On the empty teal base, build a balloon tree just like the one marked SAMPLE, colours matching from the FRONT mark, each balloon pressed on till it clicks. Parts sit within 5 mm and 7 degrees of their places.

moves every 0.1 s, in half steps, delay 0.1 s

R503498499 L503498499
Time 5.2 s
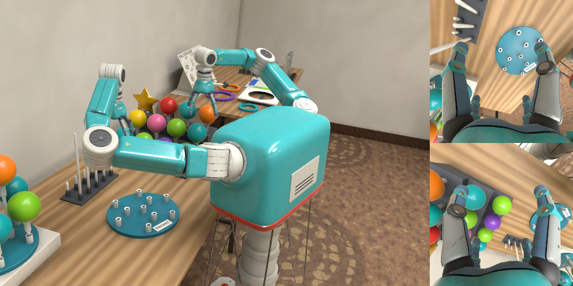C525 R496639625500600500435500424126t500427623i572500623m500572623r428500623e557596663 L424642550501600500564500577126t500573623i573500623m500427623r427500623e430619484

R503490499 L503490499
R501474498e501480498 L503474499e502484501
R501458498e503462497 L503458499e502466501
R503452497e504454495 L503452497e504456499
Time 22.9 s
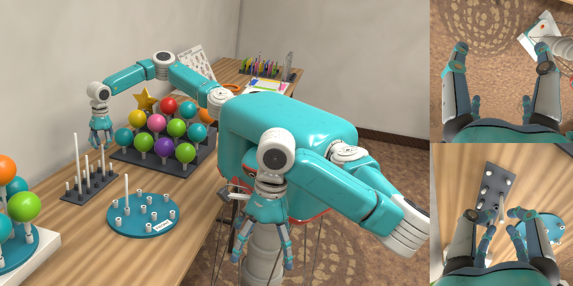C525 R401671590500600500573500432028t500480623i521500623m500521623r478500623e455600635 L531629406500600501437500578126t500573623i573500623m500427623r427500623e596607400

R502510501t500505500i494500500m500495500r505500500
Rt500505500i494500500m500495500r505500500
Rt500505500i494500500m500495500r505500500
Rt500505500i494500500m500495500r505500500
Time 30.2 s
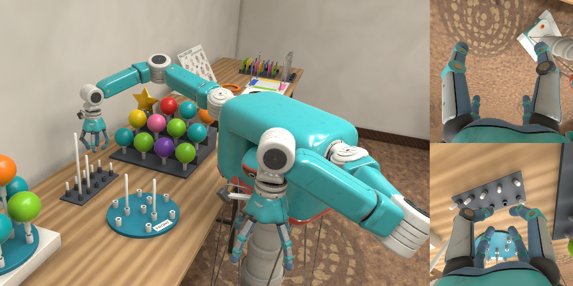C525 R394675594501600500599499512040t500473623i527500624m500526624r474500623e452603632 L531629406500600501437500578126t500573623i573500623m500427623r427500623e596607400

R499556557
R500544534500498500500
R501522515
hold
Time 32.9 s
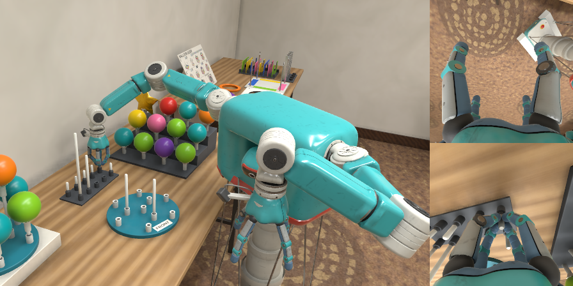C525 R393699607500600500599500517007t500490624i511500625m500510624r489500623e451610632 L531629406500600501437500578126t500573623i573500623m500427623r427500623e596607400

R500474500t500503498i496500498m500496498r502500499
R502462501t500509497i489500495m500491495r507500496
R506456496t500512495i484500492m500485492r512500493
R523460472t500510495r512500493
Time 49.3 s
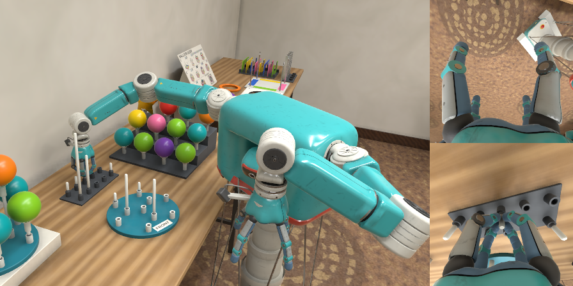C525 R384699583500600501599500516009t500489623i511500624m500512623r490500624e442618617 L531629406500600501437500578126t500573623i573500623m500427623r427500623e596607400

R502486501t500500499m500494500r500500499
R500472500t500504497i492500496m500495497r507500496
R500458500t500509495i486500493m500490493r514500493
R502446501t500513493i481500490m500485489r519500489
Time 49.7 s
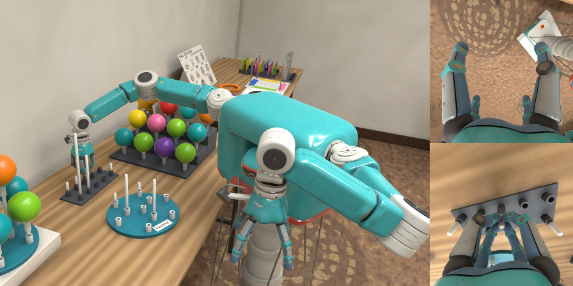C525 R384696583500600501599500516007t500490623i511500624m500509624r491500623e442616618 L531629406500600501437500578126t500573623i573500623m500427623r427500623e596607400

R506426502t500513493i481500489m500484489
R510406502m500484490
R520398497i482500490
R534400495
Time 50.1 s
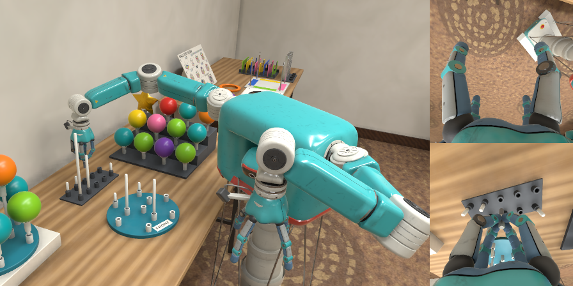C525 R386679583500600500599500516005t500491623i510500623m500509623r492500623e444610621 L531629406500600501437500578126t500573623i573500623m500427623r427500623e596607400

R550410491500498500500
R567422484
R579440471500498500500
R581456457501496498500
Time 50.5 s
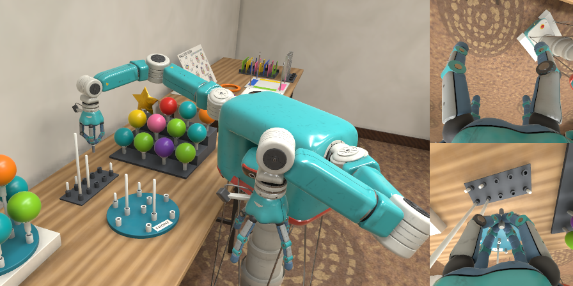C525 R398660580499600500599501517005t500491623i510500624m500509623r492500623e450601628 L531629406500600501437500578126t500573623i573500623m500427623r427500623e596607400

R574468437499496497500
R560472422499496497500e486486474
R545474410500496500500e472492454
R535476404500496500500e464500440
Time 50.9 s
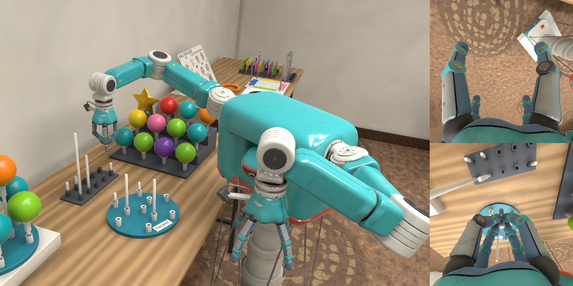C525 R412654565500600500598500520005t500491623i510500624m500509623r492500623e451598628 L531629406500600501437500578126t500573623i573500623m500427623r427500623e596607400

R531482403e463504431
R535484404499496497500e466504428
R544490407500494500500e472502430
R555496413e478498432
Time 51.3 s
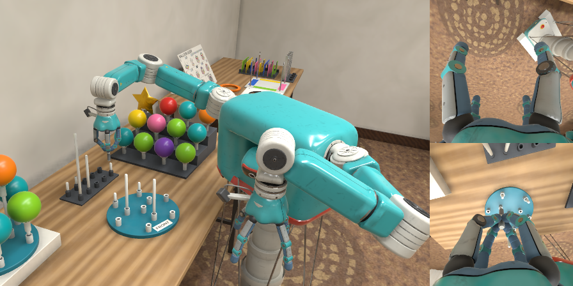C525 R420650543500600500597500523005t500491623i510500624m500509623r492500623e443598614 L531629406500600501437500578126t500573623i573500623m500427623r427500623e596607400

R568504423500496500500
R576510430498496499500
R579522439498496499500i482499490m500485491r518499490
R583532447498496499500i482499490r518499490
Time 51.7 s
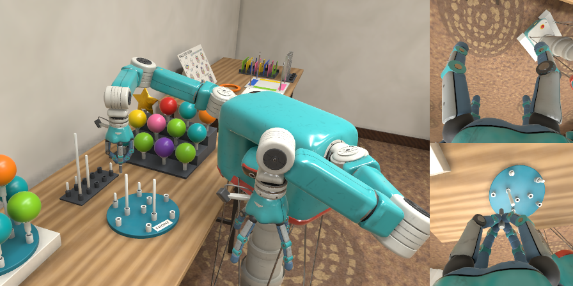C525 R435652526500600500597500526005t500491623i510500624m500509623r492500623e439598600 L531629406500600501437500578126t500573623i573500623m500427623r427500623e597607400

R580548456500496500500i482499490r518499490
R571560462500496500500i482499489r518499489
R560574471i482498489r518499489
R548586479498498499500i482498489r518498489e495538462
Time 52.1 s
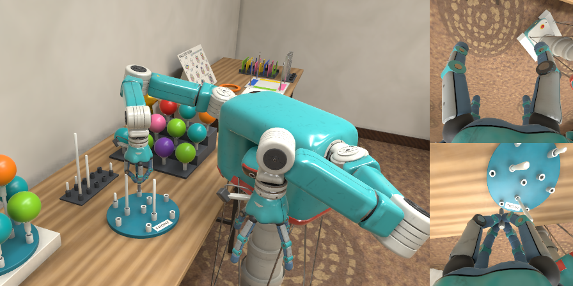C525 R451665516500600500596500529005t500491623i510500624m500509623r492500624e437603588 L531629406500600501437500578126t500573623i573500623m500427623r427500623e596607400

R534590487i482498489r518498489
R522586493500498500500i482498490r518498489
R510570497i482498490r518498489
R504550499i482498490r518498489
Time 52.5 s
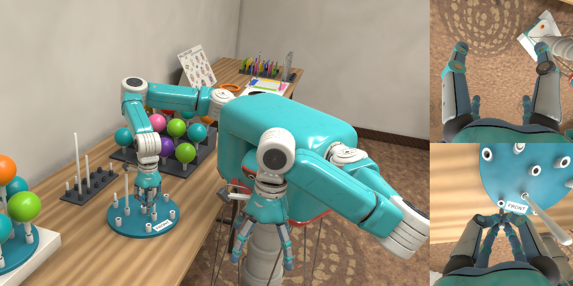C525 R457686513500600500595500530005t500491623i510500624m500509623r492500624e435614580 L531629406500600501437500578126t500573623i573500623m500427623r427500623e596608400

R502526501i482498489r518498489
Ri482498489r518498489
Ri482498489r518498489
Ri482498489r518498489
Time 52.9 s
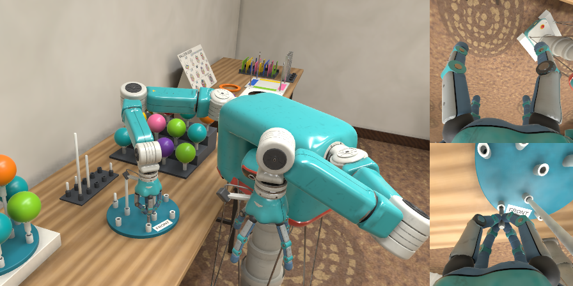C525 R458690513500600500595500530005t500491623i510500624m500509623r492500624e435616579 L531629406500600501437500578126t500573623i573500623m500427623r427500623e596608400

Ri482498489r518498489
Ri482498490r518498489
R502498501i482498490r518498489 Le504490501
R503502499i482498490r518498489
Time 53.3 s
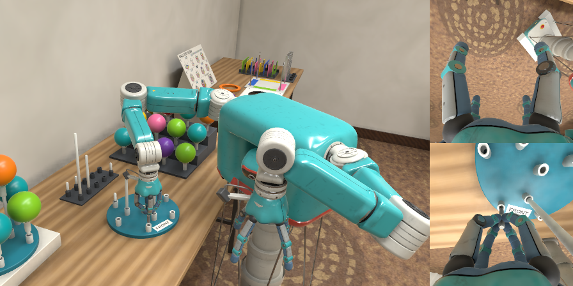C525 R458690513500600500595500530005t500491623i510500624m500509623r492500624e435616579 L531629406500600501437500578126t500573623i573500623m500427623r427500623e596608400

R503508499i482498489r518498489
R502512501i482498489r518498489
R501512503i482498489r518498489
R501514503i482498489r518498489
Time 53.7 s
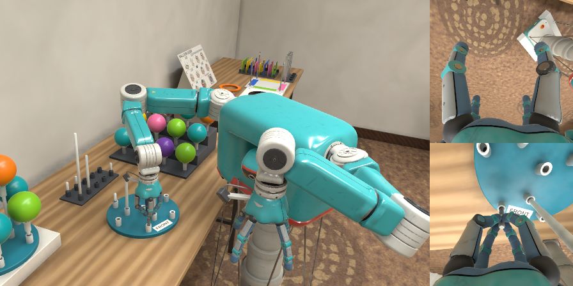C525 R458692513500600500595500530005t500491623i510500624m500509623r492500624e435618579 L531629406500600501437500578126t500573623i573500623m500427623r427500623e597606400

R500516500i482498490r518498489
R502518501i482497490r518497489
R502518501i482497490r518497489
R502516501i482497489r518497489
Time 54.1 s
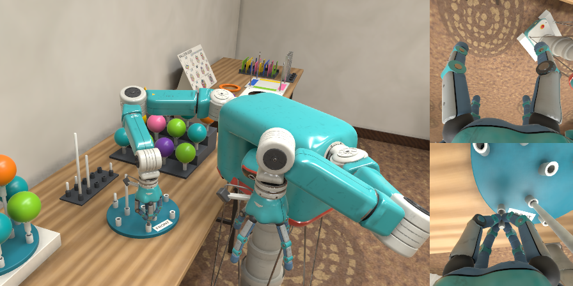C525 R458696513500600500595500530005t500491623i510500624m500509623r492500624e435620578 L531629406500600501437500578126t500573623i573500623m500427623r427500623e597606400

R503510499i482497489r518497489
R503504499i482497489r518497489
Ri482497490r518497489
Ri482497490r518497489
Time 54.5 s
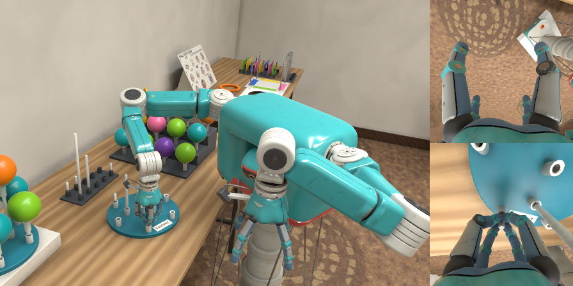C525 R458698513500600500595500530005t500491623i510500624m500509623r492500624e435622578 L531629406500600501437500578126t500573623i573500623m500427623r427500623e597606400

Ri482497490r518497489
R502498501t500506497i490499495m500492496r509499495
Rt500499500i499500500m500499500r501500500
R502496501t500498500i501500500m500501500r499500500
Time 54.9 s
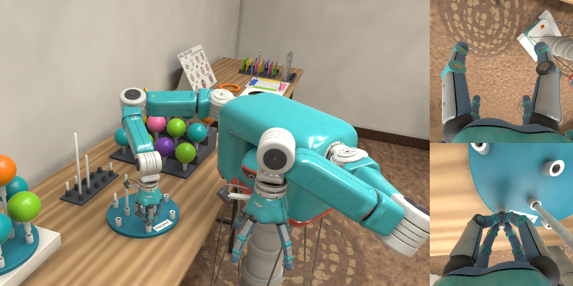C525 R458698513500600500595500530006t500490623i510500624m500510623r491500624e435622578 L531629406500600501437500578126t500573623i573500623m500427623r427500623e597606400

R502494501t500497500i503500500m500503500r497500500
R502486501t500497499i503500499m500504499r496500499
R502474501t500493500i508500499m500508500r490500499
R496460501t500485500i515500499m500515500r483500499
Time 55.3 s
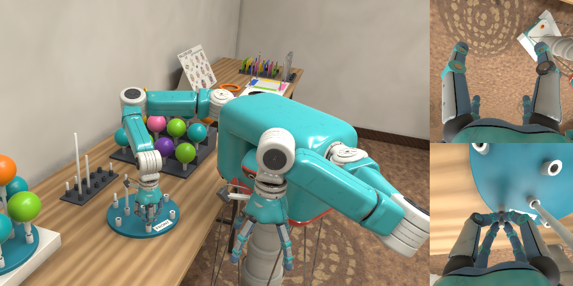C525 R458696513500600500595500530012t500487623i513500624m500512623r489500623e435621578 L531629406500600501437500578126t500573623i573500623m500427623r427500623e597606400

R484448498t500487500r486500500
R465436496i509500500
R448426492
R436422494
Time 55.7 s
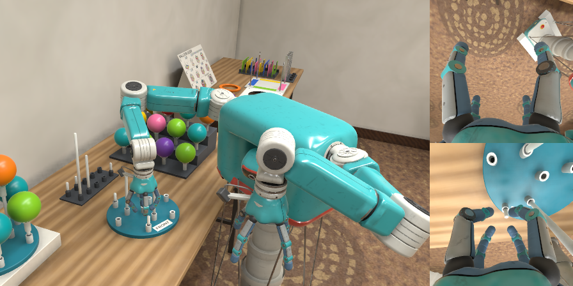C525 R452685512500600500595500530039t500473623i526500623m500525623r474500623e435615580 L531629406500600501437500578126t500573623i573500623m500427623r427500623e597606400

R431420496499500502500
R429422502
R429424508499500502500
R426426516497500503500
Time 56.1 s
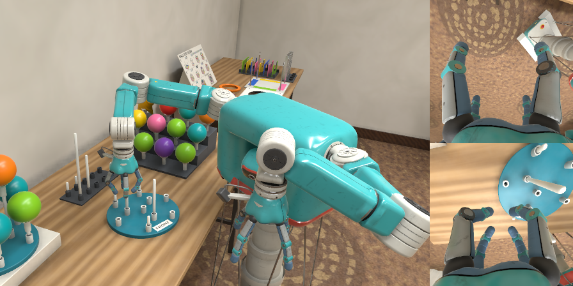C525 R437668512499600499595501530040t500473623i526500623m500526623r474500623e436608584 L531629406500600501437500578126t500573623i573500623m500427623r427500623e597606400

R426428522
R427432531e506472519
R427434537502502501500e507474517
R427438544e507478517
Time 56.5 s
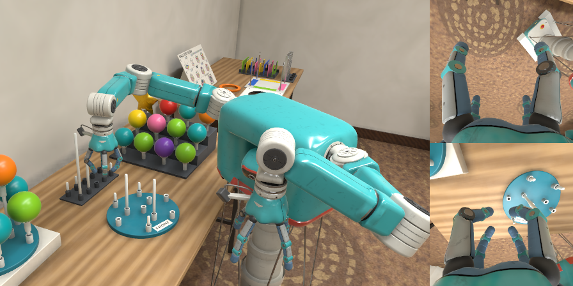C525 R420653517498600498595502530040t500473623i526500623m500527623r474500623e437602588 L531629406500600501437500578126t500573623i573500623m500427623r427500623e597606400

R428442551
R432446558503500499500
R435448564
R437454569501500498500
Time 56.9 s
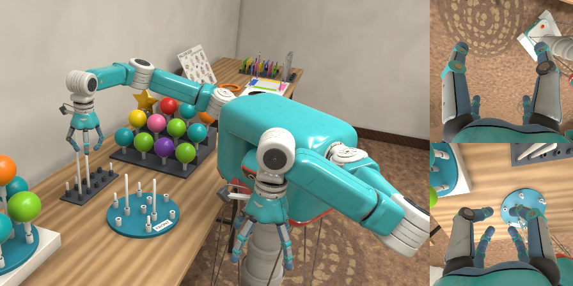C525 R405641529500600500596501529040t500473623i526500623m500527623r474500623e438598592 L531629406500600501437500578126t500573623i573500623m500427623r427500623e597607400

R441458576
R449466582
R457476584
R470492572
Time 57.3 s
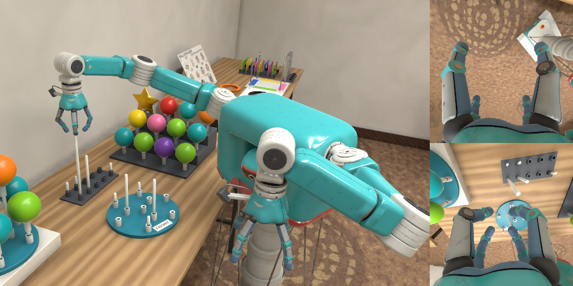C525 R392633546500600499596500529040t500473623i526500623m500527623r474500623e439596597 L531629406500600501437500578126t500573623i573500623m500427623r427500623e597607400

R482510549
R493516525
hold
hold
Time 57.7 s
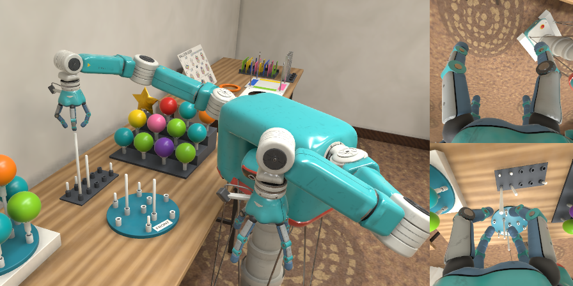C525 R389635555500600500596500529040t500473623i526500623m500527623r474500623e440597603 L531629406500600501437500578126t500573623i573500623m500427623r427500623e597607400

R502496501
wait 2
R502514501t500504500i496500500m500496500r504500500
R503530499i495500500m500495500r505500500
R504536501t500504500i495500500r505500500
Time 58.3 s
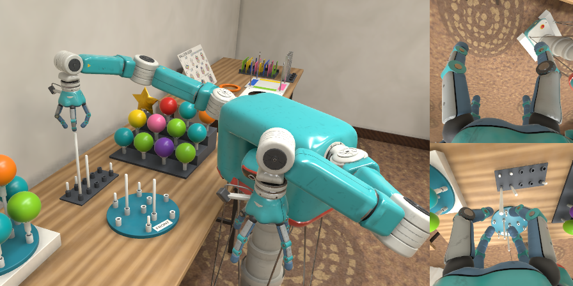C525 R389636555500600500596500529039t500474623i526500623m500526623r474500623e440597604 L531629406500600501437500578126t500573623i573500623m500427623r427500623e597607400

R502534501t500504500i495500500m500495500r505500500
R502528501t500504500i495500500m500495500r505500500
R502520501t500504500i495500500m500495500r505500500
R501510503t500504500i495500500m500495500r506500500
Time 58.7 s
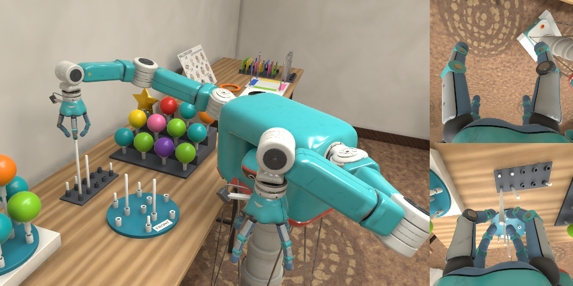C525 R389644555500600500596500529028t500479623i520500623m500520623r480500623e440600605 L531629406500600501437500578126t500573623i573500623m500427623r427500623e597607400

Rt500504500i495500500m500495500r506500500
Rt500504500i495500500m500495500r506500500
Rt500504500i494500500m500495500r506500500
Rt500504501i494500500m500495500r506500500
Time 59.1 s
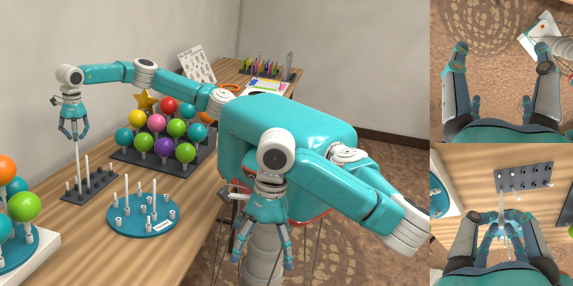C525 R389646555500600500596500529018t500484623i515500623m500515623r486500624e440601606 L531629406500600501437500578126t500573623i573500623m500427623r427500623e597607400

Rt500504501i494500500m500494500r506500500
Rt500505500i494500500m500494500r506500500
Rt500506500i499500499m500494500r501500499
R502498501t500503499i495500498m500497499r505500498
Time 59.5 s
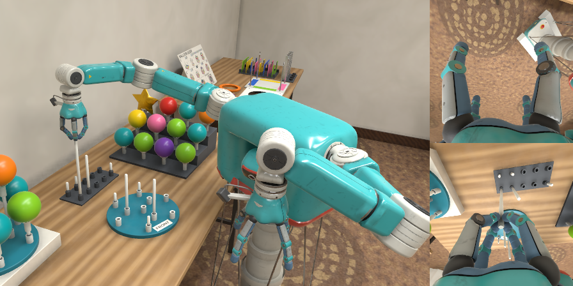C525 R389646555500600500596500529008t500488624i511500625m500510624r490500625e440601606 L531629406500600501437500578126t500573623i573500623m500427623r427500623e597607400

R502492501t500506496i489500493m500491494r512500493
R502480501t500510493i482500490m500485490r518500490
R502466501t500512492i480500488m500482488r520500488
R502456501t500512493m500484489
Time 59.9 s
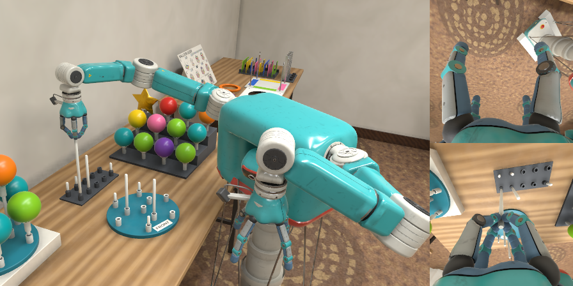C525 R389644555500600500596500529005t500489623i510500624m500508623r491500624e440600605 L531629406500600501437500578126t500573623i573500623m500427623r427500623e597607400

R518450498m500484490
R545450493i481500489
R573456492
R591466495e521476542
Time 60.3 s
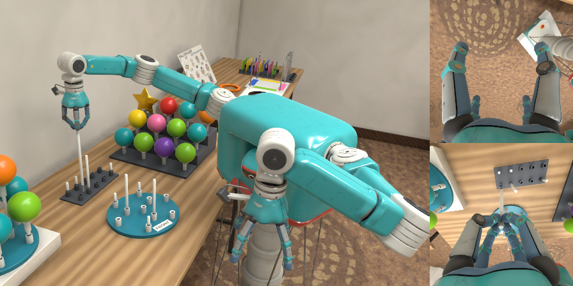C525 R393634554500600500596500529005t500490623i509500624m500508623r492500624e441597606 L531629406500600501437500578126t500573623i573500623m500427623r427500623e597607400

R602476501
R605484510
R604494512501498498500
R603500503
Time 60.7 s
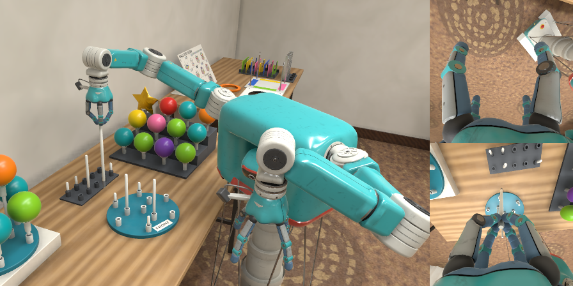C525 R414629554499600500596501529005t500490623i509500624m500508623r492500624e446593617 L531629406500600501437500578126t500573623i573500623m500427623r427500623e597606400

R599504485
R595504462
R586506446
R577508441e482488451
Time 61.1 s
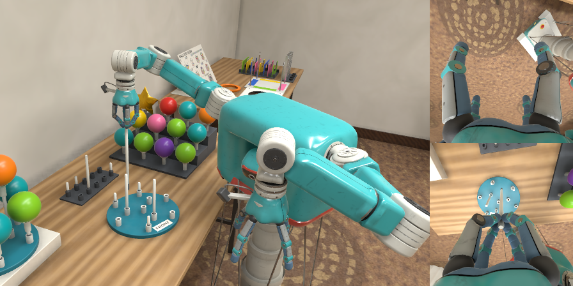C525 R436630550500600500595500530005t500490623i509500624m500508623r492500624e448591620 L531629406500600501437500578126t500573623i573500623m500427623r427500623e597606400

R561514450e485490454
R537520469500500500500
R518518485
R506508496
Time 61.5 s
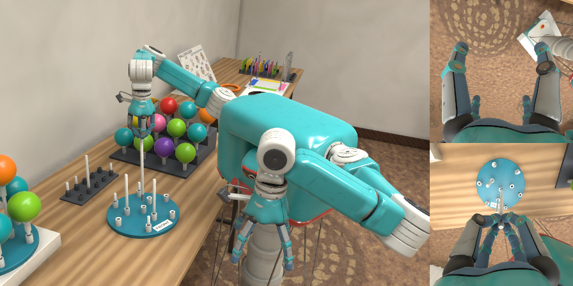C525 R449634540500600500595500530005t500490623i509500624m500508623r492500624e445590611 L532629406500600501437500578126t500573623i573500623m500427623r427500623e597607400

hold
hold
hold
hold
R502504501
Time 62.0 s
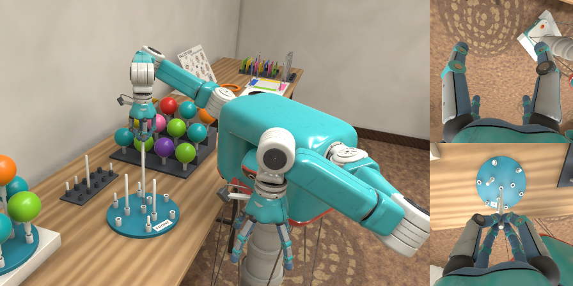C525 R449635539500600500595500530005t500490623i509500624m500508623r492500624e445590610 L531629406500600501437500578126t500573623i573500623m500427623r427500623e597606400

R503510499
R503512499
R502512501
R502514501
